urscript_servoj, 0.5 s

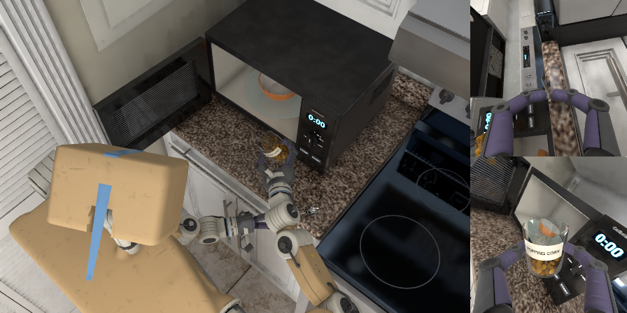R joints 45 17 -75 95 12 -28 104, 520 59 1113, 73 67 -14, 63 -57 53, 56, tips 0 -42 146, 0 30 146. L joints 8 -3 -41 56 2 26 -3, 449 -41 910, 78 -63 -1, 7 10 -99, 6, tips 0 12 130, 0 -10 130. Torso joints 628. Camera -84 -377 2183, 39 39 -83, 66 -75 -4
servoj([0.7907, 0.3020, -1.3071, 1.6601, 0.2119, -0.4889, 1.8080]) # right
rq_move(142) # right
set_thumb([0.000, -0.042, 0.146]) # right
set_index([0.000, 0.030, 0.146]) # right
servoj([0.1454, -0.0501, -0.7082, 0.9689, 0.0316, 0.4554, -0.0537]) # left
rq_move(243) # left
set_thumb([0.000, 0.012, 0.130]) # left
set_index([0.000, -0.010, 0.130]) # left
set_torso([0.628])

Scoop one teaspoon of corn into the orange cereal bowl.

servoj([0.7685, 0.4146, -1.3826, 1.7480, 0.3513, -0.4722, 1.6271]) # right
rq_move(171) # right
set_thumb([0.000, -0.017, 0.141]) # right
set_index([0.000, -0.004, 0.134]) # right
servoj([0.1467, -0.0516, -0.7079, 0.9649, 0.0319, 0.4570, -0.0537]) # left
rq_move(255) # left
set_thumb([0.000, 0.006, 0.127]) # left
set_index([0.000, -0.001, 0.126]) # left
